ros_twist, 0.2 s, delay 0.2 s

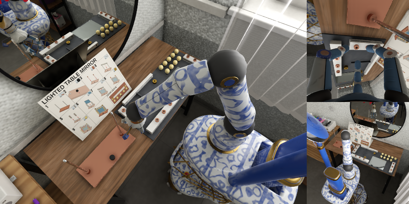R 448 195 120, 25 -15 -96, 91 -31 28, 49, tips 0 -33 147, 28 16 147, -28 16 147. Base. Camera 171 421 905, 30 -41 -86, -80 -60 0

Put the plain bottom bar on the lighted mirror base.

twist: {linear: {x: 0.203, y: -0.178, z: -0.001}, angular: {x: 0.10, y: 0.34, z: 0.34}}
gripper: {position: 0.049}
thumb: {thumb_x: 0.000, thumb_y: 0.000, thumb_z: 0.000}
index: {index_x: 0.000, index_y: 0.000, index_z: 0.000}
middle: {middle_x: 0.000, middle_y: 0.000, middle_z: 0.000}
cmd_vel: {linear: {x: 0.000, y: 0.000}, angular: {z: 0.00}}
